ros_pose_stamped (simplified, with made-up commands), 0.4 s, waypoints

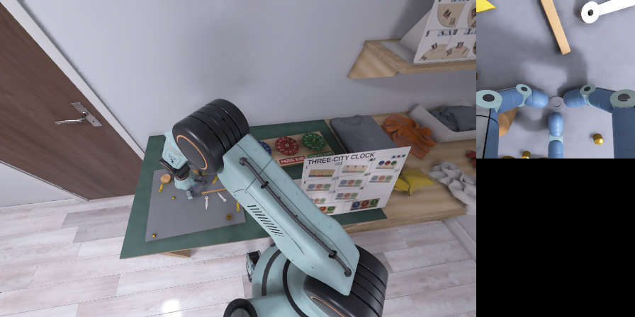R 379 389 8, 0 1 -100, -64 77 1, 22, tips 0 -19 132, 17 9 132, -16 10 132. Base. Head -7 56. Camera 39 201 734, 56 -7 -83, -13 -99 0
pose: {position: {x: 0.3794, y: 0.3893, z: 0.0080}, orientation: {x: -0.339, y: 0.941, z: 0.004, w: 0.000}}
gripper: {position: 0.0224}
thumb: {thumb_x: 0.0000, thumb_y: -0.0190, thumb_z: 0.1321}
index: {index_x: 0.0171, index_y: 0.0094, index_z: 0.1322}
middle: {middle_x: -0.0165, middle_y: 0.0096, middle_z: 0.1323}
base: {forward: 0.0000, left: 0.0000, turn_left: 0.000}
head: {pan: -0.128, tilt: 0.973}

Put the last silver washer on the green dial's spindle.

pose: {position: {x: 0.3792, y: 0.3893, z: 0.0049}, orientation: {x: -0.339, y: 0.941, z: 0.003, w: 0.000}}
gripper: {position: 0.0131}
thumb: {thumb_x: 0.0000, thumb_y: -0.0150, thumb_z: 0.1321}
index: {index_x: 0.0131, index_y: 0.0074, index_z: 0.1322}
middle: {middle_x: -0.0125, middle_y: 0.0076, middle_z: 0.1323}
